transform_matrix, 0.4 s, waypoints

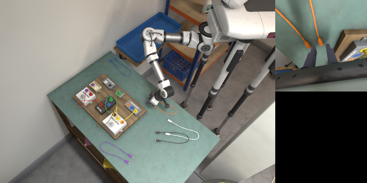R 593 234 36, 42 -26 -87, 54 84 0, 28. Base. Camera 741 1018 1385, -5 -54 -84, -100 5 2
matrix: -0.730 0.541 0.417 0.593 0.473 0.841 -0.264 0.234 -0.493 0.005 -0.870 0.036; gripper: 0.028
base: 0.000 0.000 0.000

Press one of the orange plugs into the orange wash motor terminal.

matrix: -0.599 0.538 0.593 0.590 0.385 0.843 -0.376 0.237 -0.702 0.003 -0.712 0.021
